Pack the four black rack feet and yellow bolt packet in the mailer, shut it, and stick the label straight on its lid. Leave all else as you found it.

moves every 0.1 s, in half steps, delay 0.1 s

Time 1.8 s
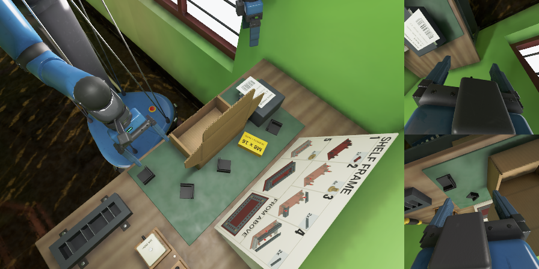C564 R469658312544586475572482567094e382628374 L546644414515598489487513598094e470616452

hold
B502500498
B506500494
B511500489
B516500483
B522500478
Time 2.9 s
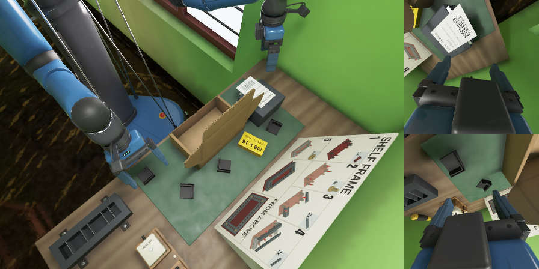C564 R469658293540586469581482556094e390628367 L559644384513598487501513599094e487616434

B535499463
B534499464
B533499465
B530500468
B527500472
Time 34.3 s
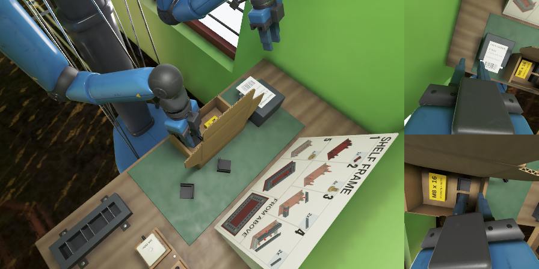C564 R496657320524596485462495408030e409628349 L558631390538591482438510422030e479628426

R453498429490414506500
R469502426489414505500
R484504426487412501500
R499504429487410499500
R516498435487408499500
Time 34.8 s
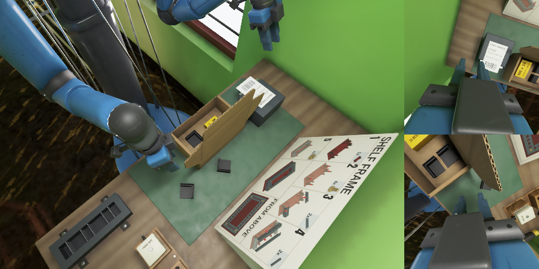C564 R484657299528596499550484415030e410627345 L558631389538591482438510422030e479628426

R529492445487408501500
R536484457491410504500
R541480468495412504500
R537502480499430503500
R527534491499456503500
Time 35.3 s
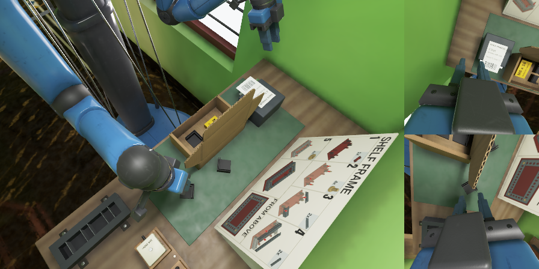C564 R493654286522597514596481481030e426622329 L558631389538591482438511422030e479628426

R513534499499478503500
R503512501500492500500
hold
hold
R503522501
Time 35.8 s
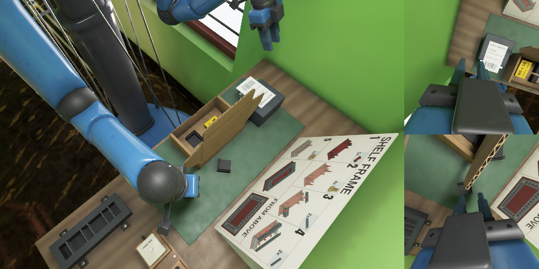C564 R495659285518597517598482496030e428621328 L558631389538591482438511422030e479628426

R507546501500502500500
R508552503
R506548504
R503544503
R503540503
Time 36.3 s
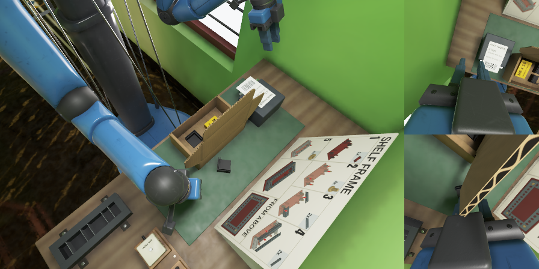C564 R497671286518597517598483495030e427622329 L558631389538591482438511422030e479628426

R501532502
R501526502
R501514502
hold
hold
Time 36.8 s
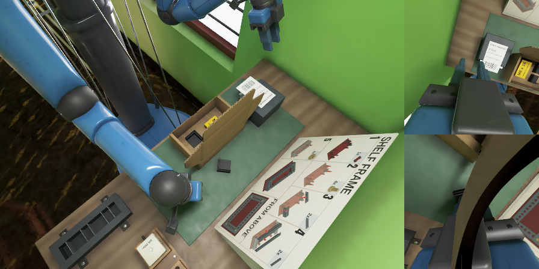C564 R497678286518597517598482495030e427622330 L558631389538591482438511422030e479628426

R500500500498502501470
hold
R500500500500500500500
hold
hold
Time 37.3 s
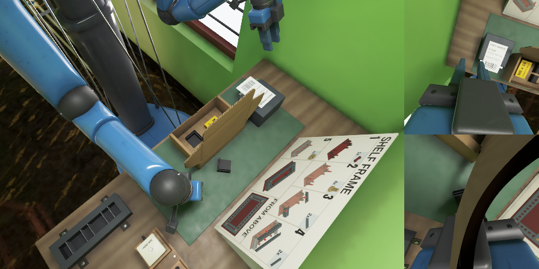C564 R497678286518597516598483495007e427622330 L558631389538591482438511422030e479628426

hold
R500498500
R500482500
R499462498
R497444497
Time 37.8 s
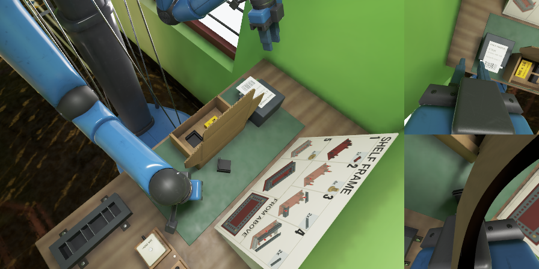C564 R497675286518597516598483495006e427622330 L558631389538591482438511422030e479628426

R494432496
R494436496
R496450495
R498472496
hold
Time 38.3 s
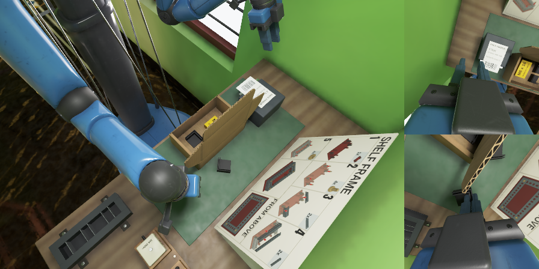C564 R496660285518597516598483495006e428621328 L558631389538591482438511422030e479628426

hold
hold
R492478501499506498500
R481462501498514494500
R469480509499524492500
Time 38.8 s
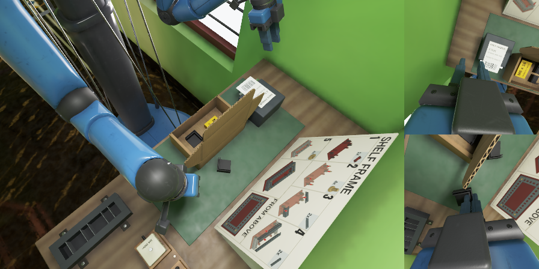C564 R494655285521597514598481490006e426622329 L559631389538591482438511422030e479628426

R460508519501530493500
R460512538504534494500
R466504558507534497500
R479496580511534500500
R496488595512532502500
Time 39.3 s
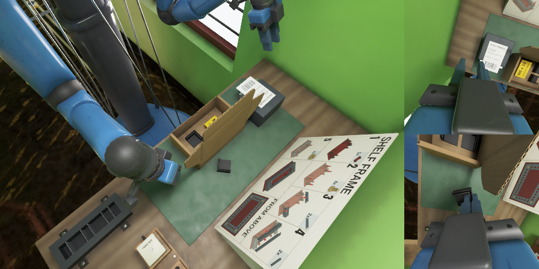C564 R485656298529595511588478459006e413627342 L558631389538591482438511422030e479628426

R514486600512528504500
R526486600512528504500
R537488595512528504500
R547490591512526502500
R561492583512526502500
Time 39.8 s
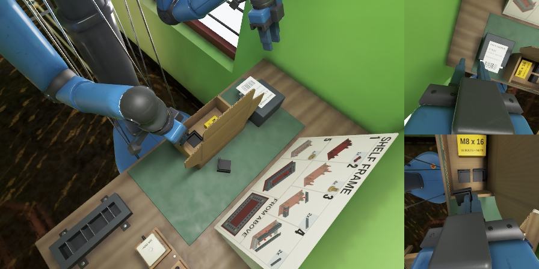C564 R493653325529595513575486435006e409628348 L558631389538591482438511422030e479628426

R573498576512526504500
R578514563513526505500
R579530549513524505500
R561552533510518502500
R538564519507512501500
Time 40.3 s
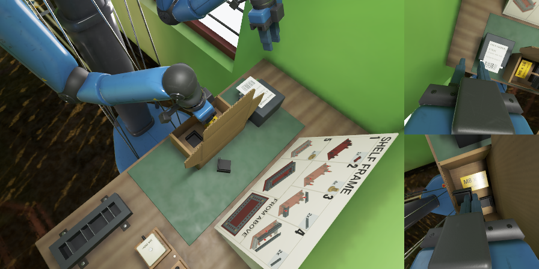C564 R512659340528595516558496419006e420626347 L559631389538591482438511422030e479628426

R519556509
R508540503
R502532499
R502528499
R502516499
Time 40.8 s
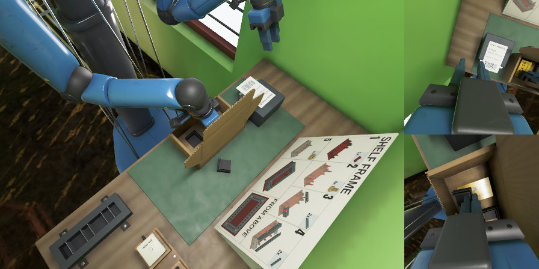C564 R514670341529594517556498417006e420626347 L558631389538591482438511422030e479628426

hold
hold
hold
R498500501500502500524
hold
R500500500500500500500
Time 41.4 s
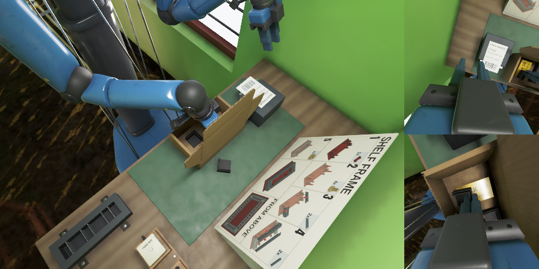C564 R515671341529594517556498417015e420626347 L558631389538591482438511422030e479628426

hold
hold
hold
R498484501
R495456498
R481434491
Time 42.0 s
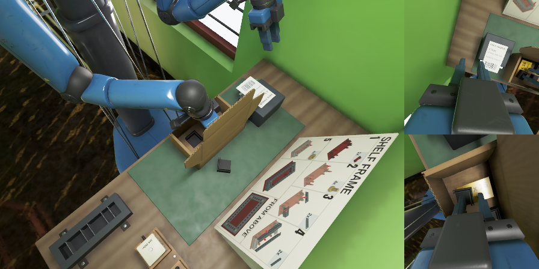C564 R514669341529594517556498417030e420626347 L558631389538591482438511422030e479628426

R459426480500502500500
R436438466502504499500
R418462450502506499500
R413484437502508499500
R420498427504508500500
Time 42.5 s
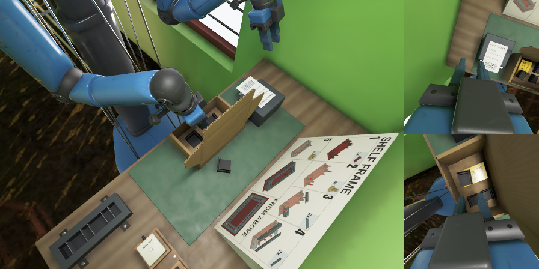C564 R499654332530594517553498415030e410627348 L558631389538591482438510422030e479628426

R432506416505508502500
R449510404506508504500
R468512398506508504500
R486514393507510506500
R505514392508510508500
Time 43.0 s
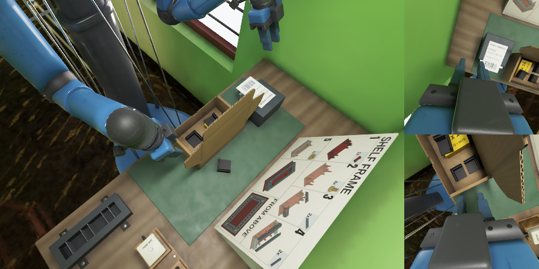C564 R485655308530593520546504411030e411627344 L558631390538591482438510422030e479628426

R527512398510510509500
R554508417511512511500
R582500446512512512500
R597492483511510515500
R598482518511508517500
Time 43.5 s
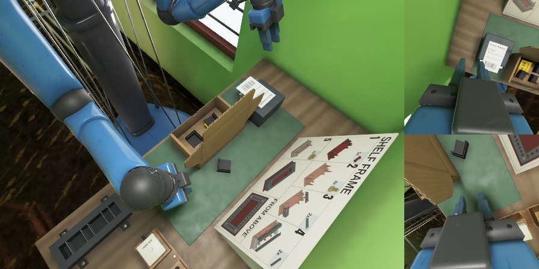C564 R498657286523593528536518408030e431619324 L558631389538591482438511422030e479628426

R594480543512506519500
R587482559510506520500
R570502558509506516500
R545530546506504510500
R523538529502500506500
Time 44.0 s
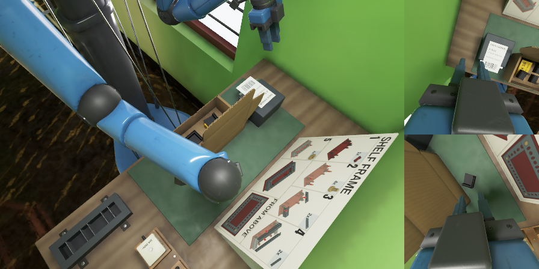C564 R521656299509593536526533409030e450609321 L559631390538591482438511422030e479628426

R509520511501500502500
hold
hold
hold
R502522504
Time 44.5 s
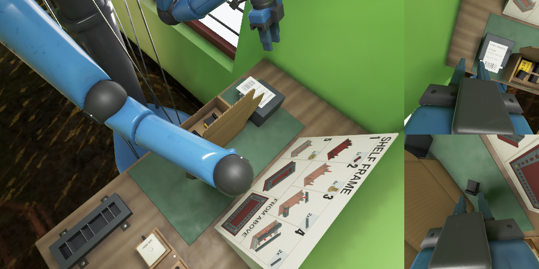C564 R523660301507593537526534410030e451608322 L558631389538591482438511422030e479628426

R502544506
R501550508
R502548506
R502544506
R500538506
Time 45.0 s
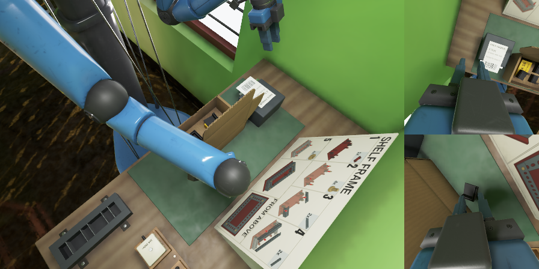C564 R524671303507593537526534410030e451608322 L558631389538591482438511422030e479628426

R500532506
R500526504
R501514502
hold
hold
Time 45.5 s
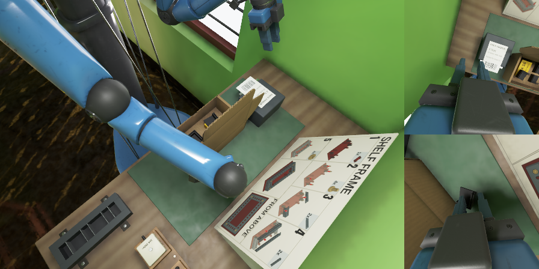C564 R524678304507593537526534410030e452608322 L558631389538591482438511422030e479628426

R498498501500500500470
hold
hold
R500500500
hold
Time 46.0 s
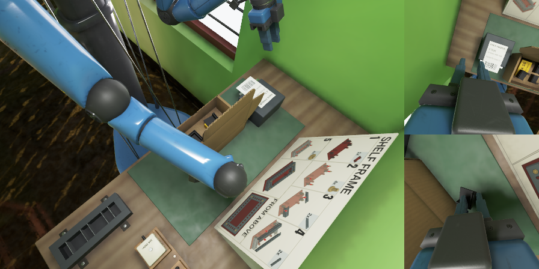C564 R524678304508593537526534410016e452608322 L558631389538591482438511422030e479628426

hold
hold
hold
R500498500
R499480498
R499460498
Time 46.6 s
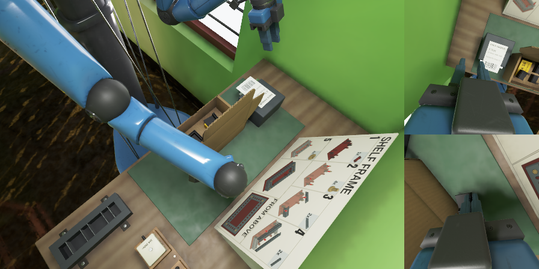C564 R524676304507593537526534410006e452608322 L558631389538591482438511422030e479628426

R500442494
R498434490
R497438488
R498452490
R500474494
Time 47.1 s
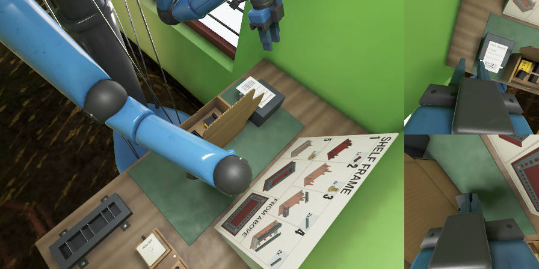C564 R523661301508593537526534409006e451608322 L558631389538591482438511422030e479628426

R499492498
hold
hold
R509468507500502500500
R523438514497506499500
R542428528494512500500
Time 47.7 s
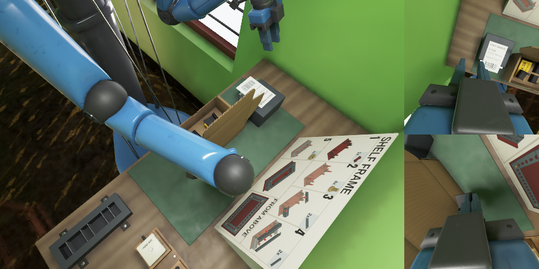C564 R524657302508593537525534409006e451608321 L558631389538591482438511422030e479628426

R558432541492518501500
R566436550492520501500
R566442555491522499500
R562448561491524499500
R557452569490526498500
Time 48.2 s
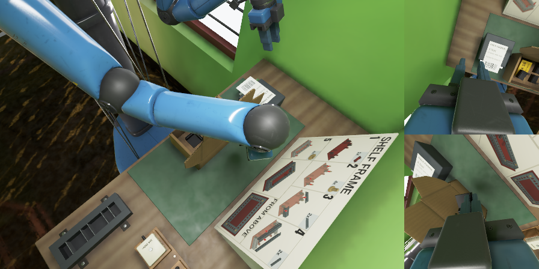C564 R541638314513595527507526404006e462602328 L559631389538591482438511422030e479628426

R548456578490528498500
R537460584490530498500
R522468588491532495500
R505476589491532495500
R482490581490534496500
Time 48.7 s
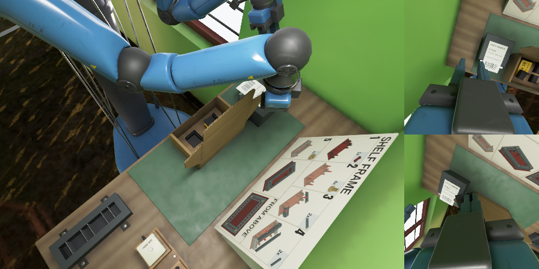C564 R551628334521597515483518403006e466601339 L559631389538591482438511422030e479628426

R462502570490534496500
R440518549489534494500
R424532525488532496500
R418548495488532496500
R421556472486530497500
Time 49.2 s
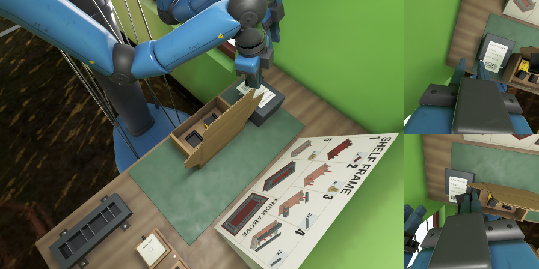C564 R539630351527596496454510412006e453613352 L559631390538591482438510422030e479628426

R434564452486528497500
R449568439487526499500
R462576436487522499500
R474582442487516499500
R483582459491512499500
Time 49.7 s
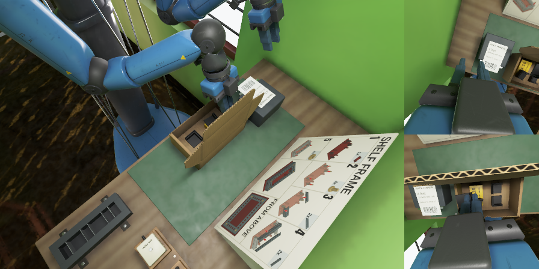C564 R522651336526593475432500427006e430624351 L558631389538591482438511422030e479628426

R489574474495508498500
R494556485
R498538494497500499500
R499530498498500501500
R500526500
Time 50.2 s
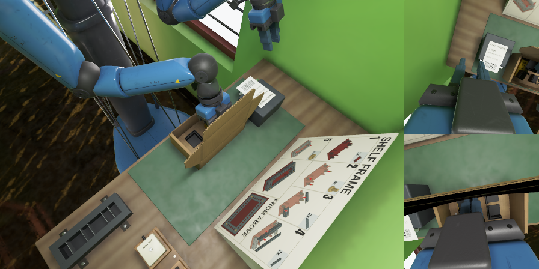C564 R520667331525592470428497431006e426625350 L558631389538591482438511422030e479628426

R500514500
R500504500
hold
hold
R500498500500500500524
hold
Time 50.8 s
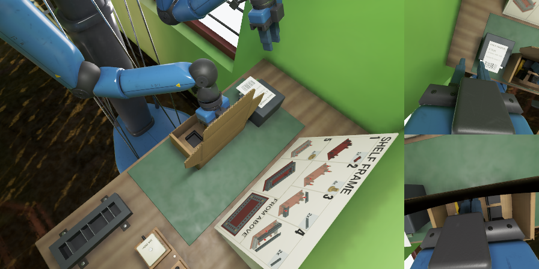C564 R520670331525592470428497431006e426625350 L558631389538591482438511422030e479628426

hold
hold
hold
hold
R498496501
R498474501
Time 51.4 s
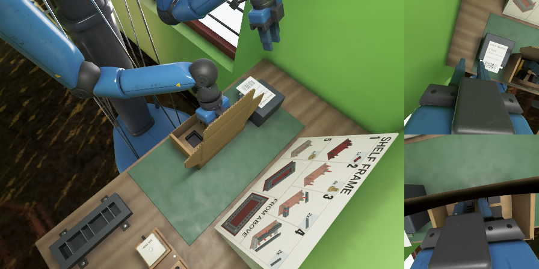C564 R520669331525592470428497431030e426625350 L558631389538591482438511422030e479628426

R497450503
R494430507
R491422510
R489428511
R489442511
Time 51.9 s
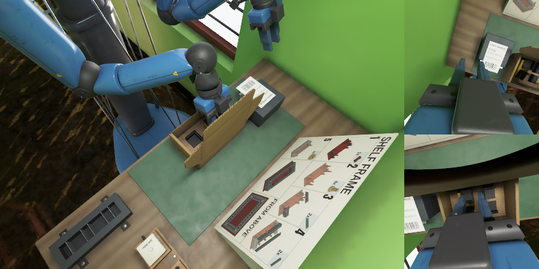C564 R518653332526592470428497430030e427624351 L558631389538591482438511422030e479628426

R494466507
hold
hold
hold
B499500500
B491501500
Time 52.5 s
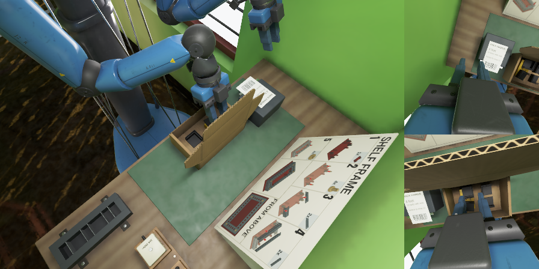C564 R517647333525592470428497431030e428624351 L558631389538591482438511422030e479628426

B477504500
B462507500
B451508501
B446509501
B449509501
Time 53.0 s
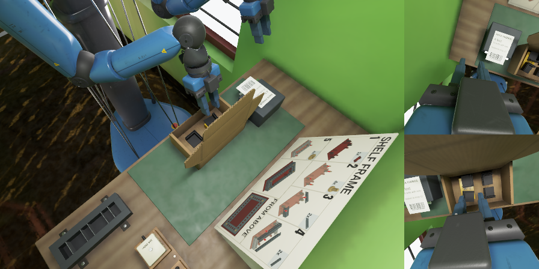C564 R507648348525592470428497430030e417624368 L549632404538591482438511422030e467628444

R499500498 B458507500
B472504500
B488502500
hold
hold
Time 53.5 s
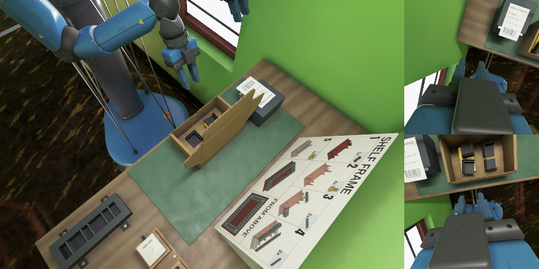C564 R496647364526592470428497430030e409624380 L538631420539590481438510422030e459628456

hold
hold
hold
hold
hold
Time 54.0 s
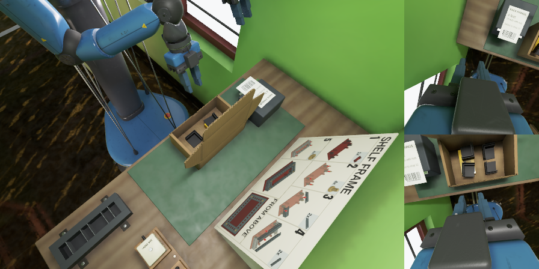C564 R498647362525592470428497430030e409624380 L539631419538591482438511422030e460628455

hold
hold
R495490472516514487500 L490512465498502501500
R486480445533528475500 L477524434496504502500
R483472427542534472500 L466530414496506502500
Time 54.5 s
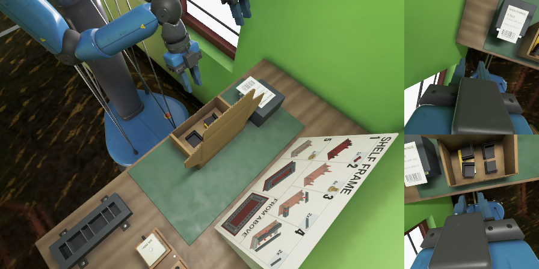C564 R497646358529593476424508436030e406625377 L538633413538591481437509423030e459628456

R482470421547536472500 L464532402494508500500
R488468420552538474500 L466534397492508501500
R494468422555538477500 L468536398493508503500
R498464427557538481500 L469536400494508502500
R499462429558536484500 L467536401494506502500
